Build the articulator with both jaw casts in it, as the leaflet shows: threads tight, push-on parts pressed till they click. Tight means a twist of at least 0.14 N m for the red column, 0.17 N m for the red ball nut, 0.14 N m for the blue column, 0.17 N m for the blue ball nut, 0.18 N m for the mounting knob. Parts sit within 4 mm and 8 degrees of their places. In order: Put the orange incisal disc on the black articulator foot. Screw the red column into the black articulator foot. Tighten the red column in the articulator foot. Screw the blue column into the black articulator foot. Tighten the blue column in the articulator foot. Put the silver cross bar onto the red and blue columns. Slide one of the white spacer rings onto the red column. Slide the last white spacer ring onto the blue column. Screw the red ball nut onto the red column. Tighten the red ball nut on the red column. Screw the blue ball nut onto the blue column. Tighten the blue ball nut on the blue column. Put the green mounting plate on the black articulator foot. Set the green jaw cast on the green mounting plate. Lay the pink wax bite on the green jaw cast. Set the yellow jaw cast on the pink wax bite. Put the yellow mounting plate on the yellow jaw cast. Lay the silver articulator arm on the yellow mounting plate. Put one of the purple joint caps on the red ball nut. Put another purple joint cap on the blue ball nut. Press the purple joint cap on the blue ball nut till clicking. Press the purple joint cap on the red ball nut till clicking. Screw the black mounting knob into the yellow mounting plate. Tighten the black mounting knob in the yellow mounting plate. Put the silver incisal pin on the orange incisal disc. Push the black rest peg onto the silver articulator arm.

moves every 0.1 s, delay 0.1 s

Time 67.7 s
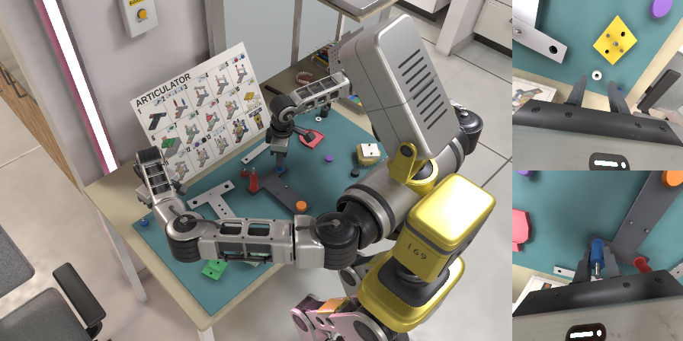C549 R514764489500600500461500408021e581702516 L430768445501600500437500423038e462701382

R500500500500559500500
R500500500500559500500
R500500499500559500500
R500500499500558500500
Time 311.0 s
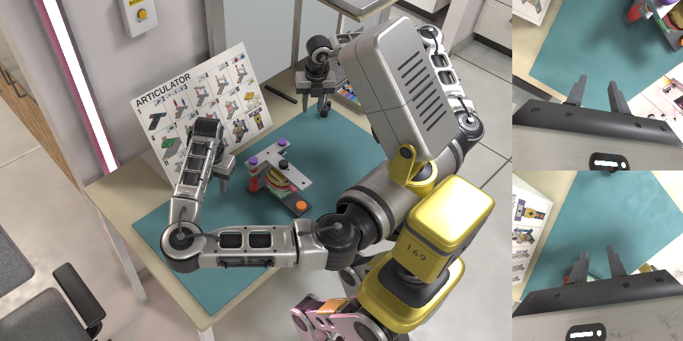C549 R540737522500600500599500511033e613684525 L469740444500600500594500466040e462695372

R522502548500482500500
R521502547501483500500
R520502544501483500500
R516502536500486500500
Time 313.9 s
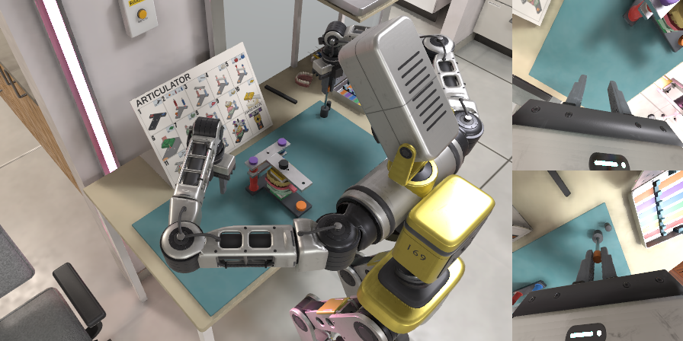C549 R554749554500600500586500551014e621691526 L469740444500600500594500466040e462695372

R500479500
R499472497
R498472494e499487499
R496476486e502487498
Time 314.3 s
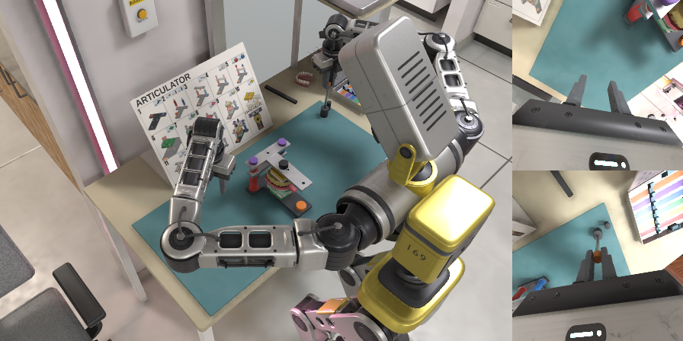C549 R554739553500600501586500551014e621687526 L469740444500600500594500466040e462695372

R494481478
R492485469
R490487461
R488487454
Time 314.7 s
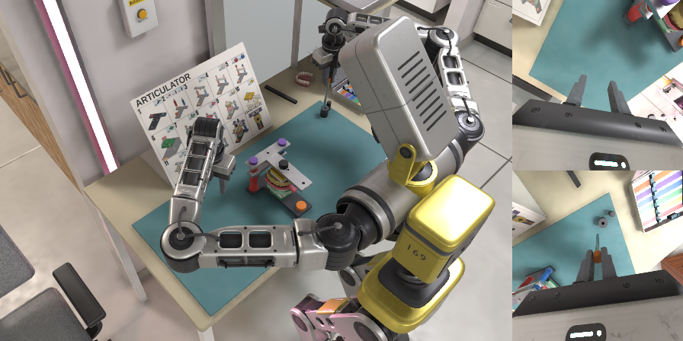C549 R551732542500600501586499551014e621683525 L469740444500600500594500466040e462695372

R487486450
R487486449
R487486449
R487486448e481485496
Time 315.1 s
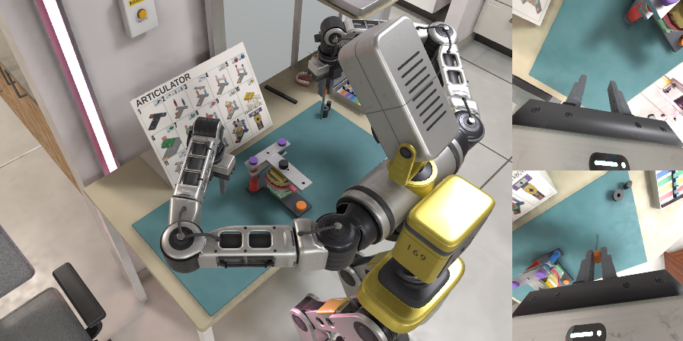C549 R546727520500600501586499551014e616680525 L469740444500600500594500466040e462695372

R486485448
R486486448
R487486449
R487486449
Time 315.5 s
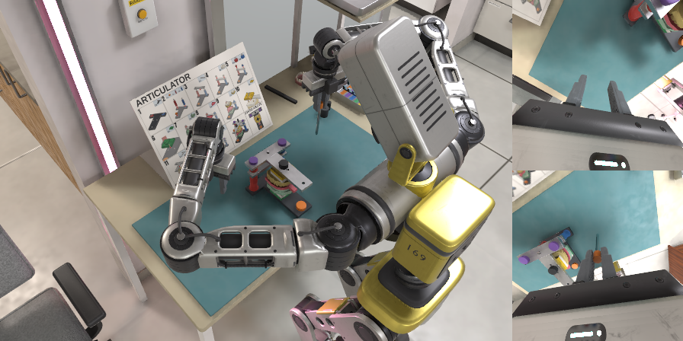C549 R540720497500600501586499551014e605673522 L469740444500600500594500466040e462695373

R486485449
R486486449
R487486449
R488487453
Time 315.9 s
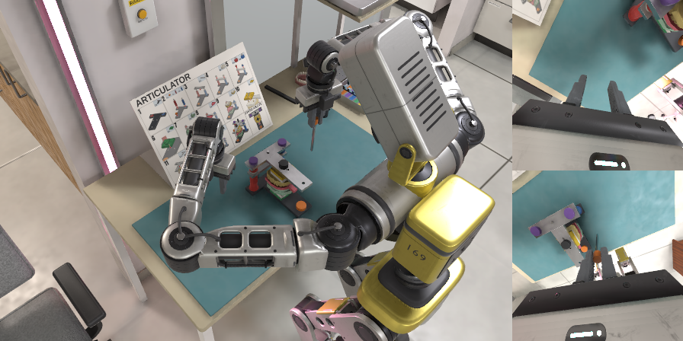C549 R534714475501600501586499551014e591666515 L469740444500600500594500466040e462695373

R489489459
R492492470
R495495480
R496497486
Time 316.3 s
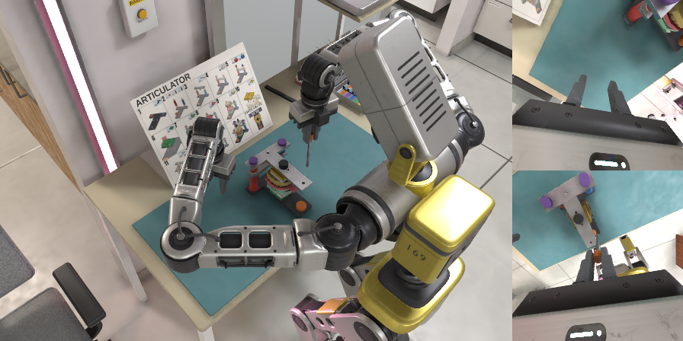C549 R530710458501600500586499551014e582661508 L469740444500600500594500466040e462695373

R497498488
R498498488
R498499489
R498502492
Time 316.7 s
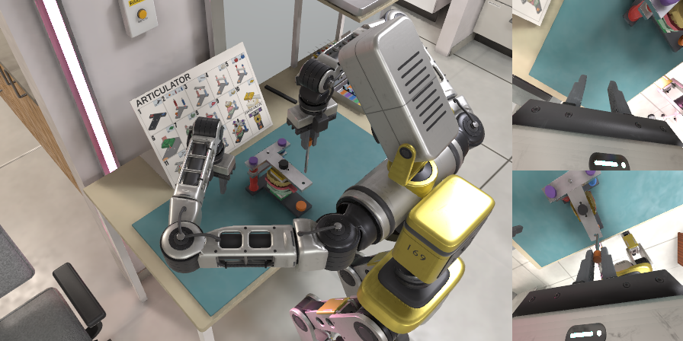C549 R529709453501600500586499551014e579660505 L469740444500600500594500466040e462695373

R498504496
hold
hold
hold
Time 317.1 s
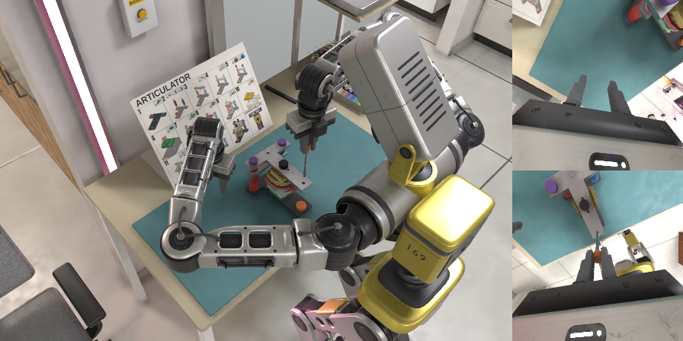C549 R529710452500600500586500551014e578660504 L469740444500600500594500466040e462695372

hold
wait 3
R500508500
R500515499500501501500
R500516499
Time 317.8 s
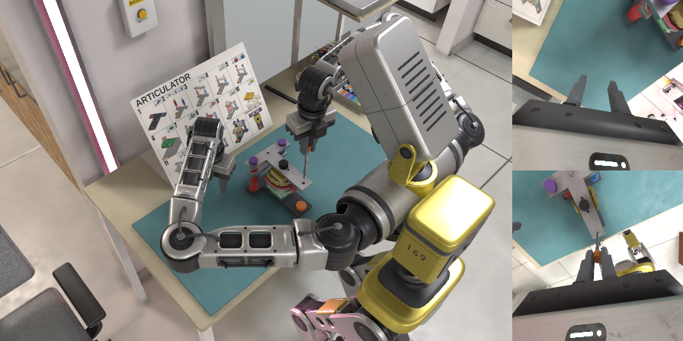C549 R529713452500600500586500550014e577662505 L469740444500600500594500466040e462695372

R500512500
R500509500
R500506500
R500503500
